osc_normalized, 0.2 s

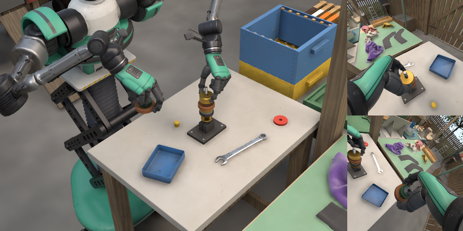R 518 -188 1116, -1 0 -100, 90 43 0, 50, tips 15 13 125, 24 78 125, 6 78 126, -10 43 56, -22 42 51. L 500 86 982, -8 -42 -90, -99 17 0, 25, tips 15 -18 124, 14 -73 126, 6 -43 68, -10 -40 61, -21 -39 55. Base. Camera 1348 -825 1941, -57 51 -64, 70 71 -6

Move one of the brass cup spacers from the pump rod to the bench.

[0.000, 0.000, 0.000, 0.000, 0.000, 0.000, 0.27, 0.000, 0.000, 0.000, 0.000, 0.000, 0.000, 0.000, 0.000, 0.000, 0.000, 0.000, 0.000, 0.000, 0.000, 0.000, 0.001, -0.001, 0.207, 0.000, 0.000, 0.000, 0.78, 0.000, 0.000, 0.000, 0.000, 0.000, 0.000, 0.000, 0.000, -0.007, 0.000, 0.001, -0.006, -0.004, -0.001, -0.009, 0.000, 0.000, 0.000]
